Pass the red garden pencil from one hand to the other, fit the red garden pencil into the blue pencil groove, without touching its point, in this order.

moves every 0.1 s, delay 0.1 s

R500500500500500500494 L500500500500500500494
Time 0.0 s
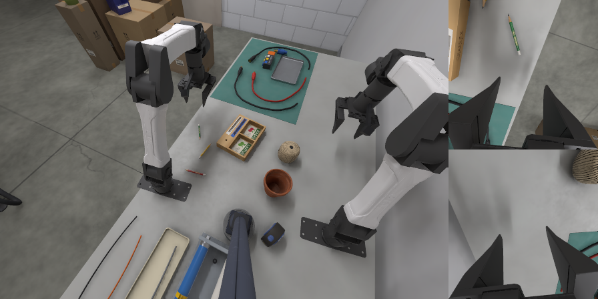C559 R609631344499600499404499528075 L469633385501600499404501527075

R496496499501500501500 L501501494500503500500
R490489498502500502494 L503501485500509501492
R479479496505500504500 L505503471501517502500
R466467493508501507494 L508503457501527503494
R452458490511501509500 L512500447504536503500
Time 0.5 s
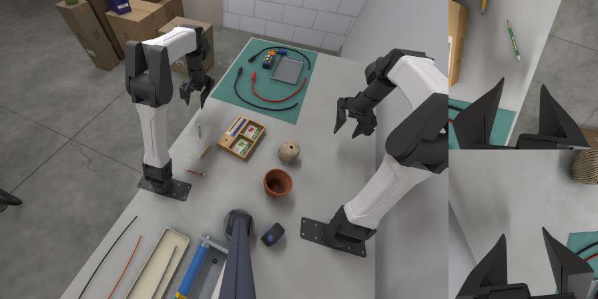C559 R608631344498600499404498528057 L469635381500600497405501532057

R441452486513501512494 L513498444505541503494
R434456482512501514500 L512499444506543503500
R431463480510502516493 L511501444506544503494
R429471479508502517500 L510504444505544504500
R428477480508502517494 L510506444505544504493
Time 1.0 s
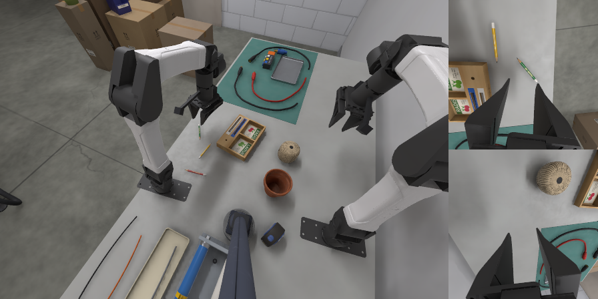C559 R592617341488598514404485525044 L474635360496600499426498568045

R427482481510502518500 L510507444505543504500
R426485484512503518494 L510509444505543503494
R427487486514503518500 L510512444505542503500
R427490488514504518494 L510515444504542503494
R428493491515504518500 L511519444504542503500
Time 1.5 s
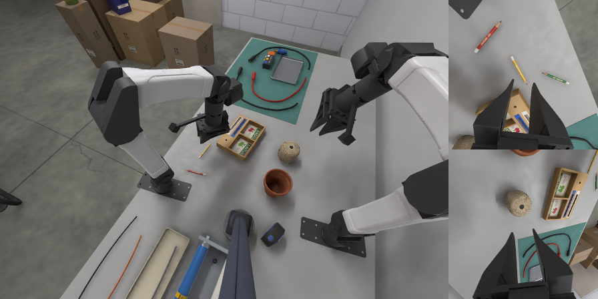C559 R570612333473594522408468522026 L479638339493600504466494594026

R431495492516505516500 L511525444504541503500
R436496495515506515500 L510530448504538503500
R443495498514506514500 L508536455503533503500
R453494501512506512500 L507535467503525502500
R465495505510506510500 L506530478503516501500
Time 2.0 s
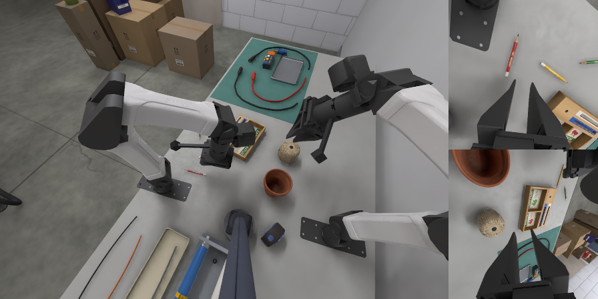C559 R549612327460585534414452517026 L481646319490599508512493599026

R477496506 L506523489503509500500
hold
hold
L503506501
hold
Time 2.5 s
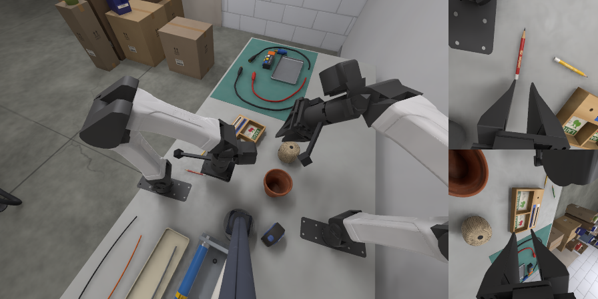C559 R542611328455580540418446518026 L483652315491599510523492597026

L499509497500499503500
L496516491497498508500
L493522488496497512500
L490524488496497514500
L491522490496497513500
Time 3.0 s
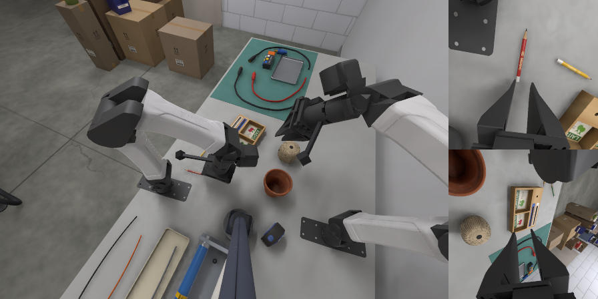C559 R542611328455580541418445518026 L482654314487599510523494597026

L493517493497497510500
L495512495498498507500
hold
L499507496499499502481
hold
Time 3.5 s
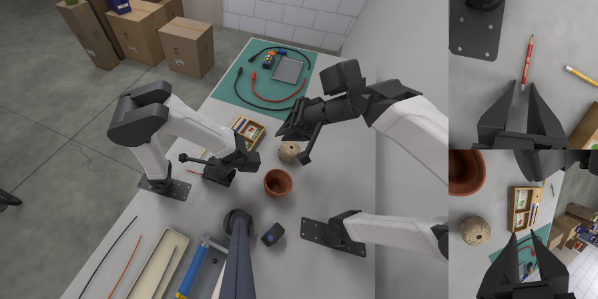C559 R542611328455580541418445518026 L480658313475597507522499598024

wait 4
L503493499499498500500
L507478500497495498500
L515458504493487494500
L525440509488478489500
L535433515483470484500
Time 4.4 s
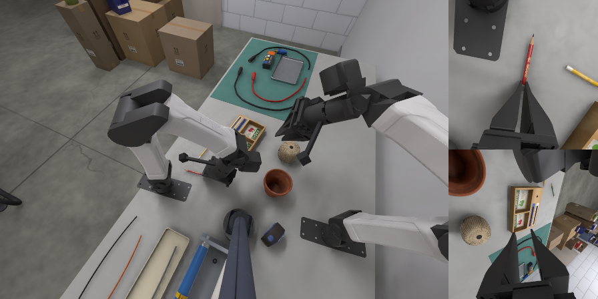C559 R542611328455580541418445518026 L481657313474597505520500598006

L539435520479465482500
L540444522476464483500
R499500500 L542454523473464483500
R495503502 L546463523472464483500
R491508505501501500500 L551470524471464482500
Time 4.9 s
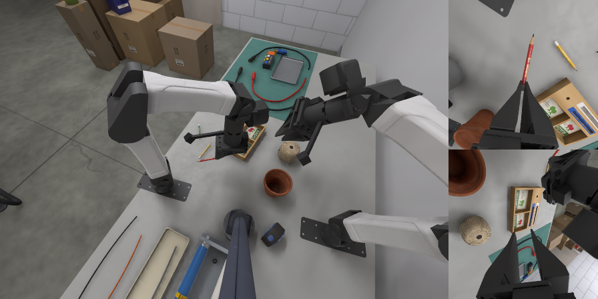C559 R542611328455580541418445518026 L495637323500599485486515598006

R484514509501502500500 L555474526470463481500
R478520514500503499500 L559474528471463480500
R474526518499504499500 L562474530471462478500
R472529521 L564474531472462478500
R473527521499505499500 L562475530474465478500
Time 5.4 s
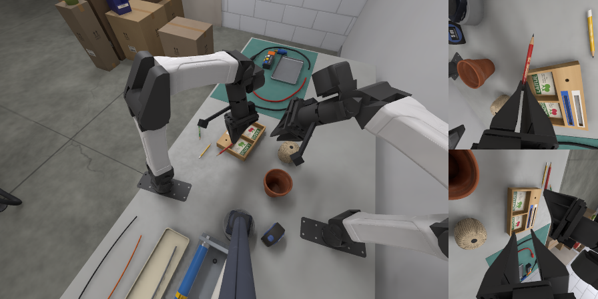C559 R537613330455579541418445517026 L511629334529589466457544579006

R476523519 L558478528476468480500
R480516517502505500500 L548484523479473484500
R484511515 L537491516482479488500
R488507512 L527495511486484492500
R492506510 L520497508489489494500
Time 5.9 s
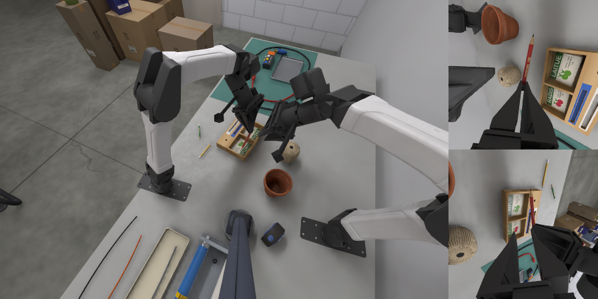C559 R530619335457580542419446520026 L525624343556573461446568550006

R494506507501502500500
hold
hold
R497503503
hold
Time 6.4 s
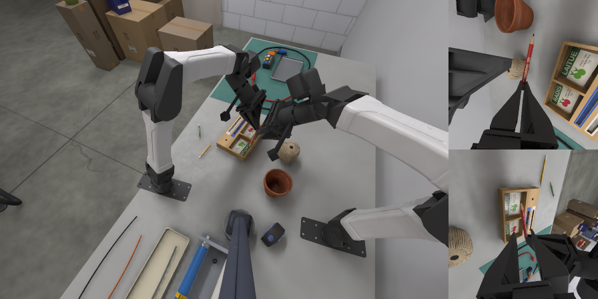C559 R528620337457579544419445521026 L530622344562568462446573541006

hold
hold
hold
R495507504499503500500
R493510506498504501500
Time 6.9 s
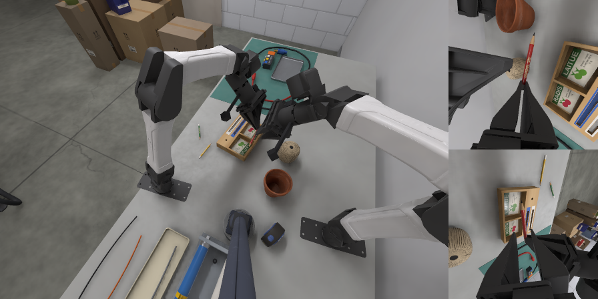C559 R528620337457579544419445521026 L530622344563568462446573540006

R490513508496506501500
R488517509495507501500
R489517509495507501500
R489515508496507501500
R491510507
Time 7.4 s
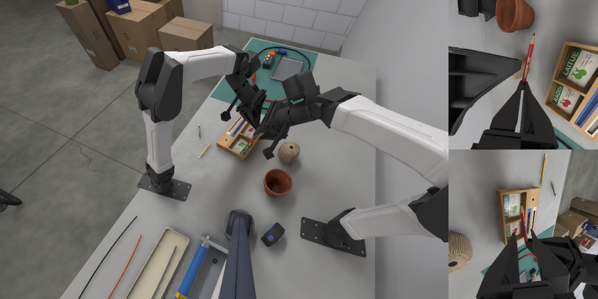C559 R526623338458580542420445526026 L530622344563568462446573540006

R493507506499505501500
hold
R496505504
hold
R497505503500501500481
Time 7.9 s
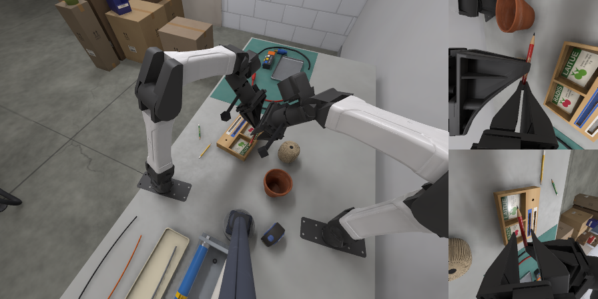C559 R525624339459581543422445530026 L530622344563568462446573540006

hold
hold
R497505502
hold
hold
R497505502500500499508 L501505500
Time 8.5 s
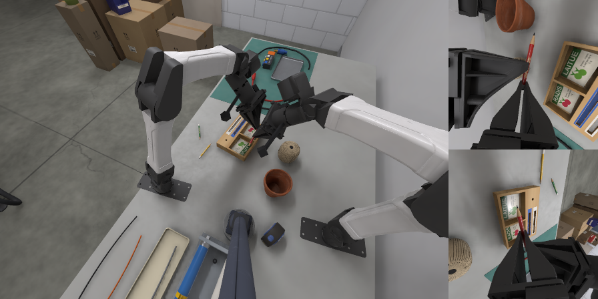C559 R525624339459581543423445531006 L530622344563568462445573540006

hold
L502504499496499499500
hold
L502503499
hold
hold
